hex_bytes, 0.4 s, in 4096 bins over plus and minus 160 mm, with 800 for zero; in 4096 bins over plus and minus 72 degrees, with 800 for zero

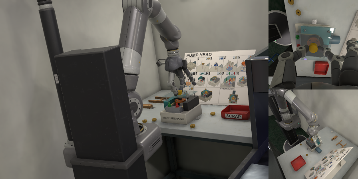R 148 449 1678, 0 100 0, 61 0 79, 26, tips 0 -26 175, 30 112 167, 0 23 178, -30 112 167. Camera 597, -4 24 97, 99 16 0

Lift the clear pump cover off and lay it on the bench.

C8372976D7FE80377CEE280080080080077D83F80080080080077D83F
